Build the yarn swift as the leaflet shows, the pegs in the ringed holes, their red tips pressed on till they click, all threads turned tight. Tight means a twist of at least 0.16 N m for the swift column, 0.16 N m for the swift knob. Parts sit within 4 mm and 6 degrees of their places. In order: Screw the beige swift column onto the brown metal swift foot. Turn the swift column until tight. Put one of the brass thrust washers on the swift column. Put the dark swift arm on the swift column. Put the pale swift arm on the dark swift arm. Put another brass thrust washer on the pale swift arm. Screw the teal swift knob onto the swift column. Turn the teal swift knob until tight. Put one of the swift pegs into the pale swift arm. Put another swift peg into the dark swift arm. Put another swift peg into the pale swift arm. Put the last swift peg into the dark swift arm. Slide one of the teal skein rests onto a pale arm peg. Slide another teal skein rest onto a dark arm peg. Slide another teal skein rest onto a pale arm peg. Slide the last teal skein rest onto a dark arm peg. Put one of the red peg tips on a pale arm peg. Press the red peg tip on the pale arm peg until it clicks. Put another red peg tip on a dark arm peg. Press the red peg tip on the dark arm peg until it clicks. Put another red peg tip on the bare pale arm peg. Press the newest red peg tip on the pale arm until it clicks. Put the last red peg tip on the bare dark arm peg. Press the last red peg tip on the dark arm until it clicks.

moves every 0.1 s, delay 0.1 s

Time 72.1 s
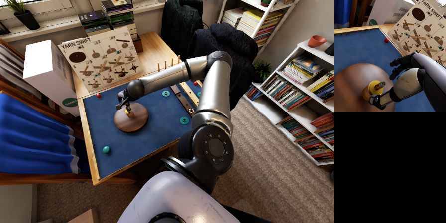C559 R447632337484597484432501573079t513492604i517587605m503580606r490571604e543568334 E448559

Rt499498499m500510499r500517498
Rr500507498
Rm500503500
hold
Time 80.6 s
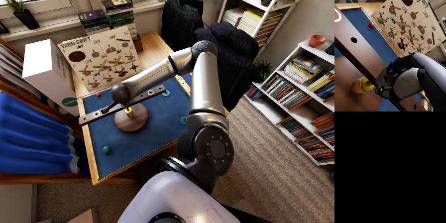C559 R448629337502600501452500588034t513516604i518562605m503562605r490563602e529562336 E448559

hold
hold
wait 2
R500499499499499501500
R501500499498499502500
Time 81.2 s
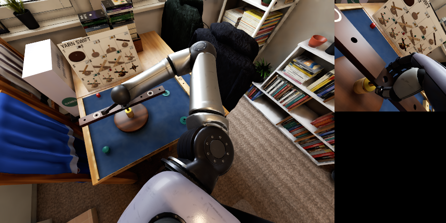C559 R448629337501600500452500588034t513516604i518562605m503562605r490563602e529562336 E448559

R501502499498499502500
R501504499
R500505499
R500505499
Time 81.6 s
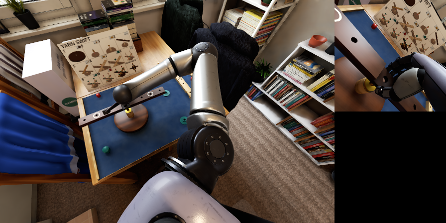C559 R448631337499600498451501587034t513516604i518562605m503562605r490563602e530563336 E448559

R500505499e501506501
R500506499
R500506499
R500505499
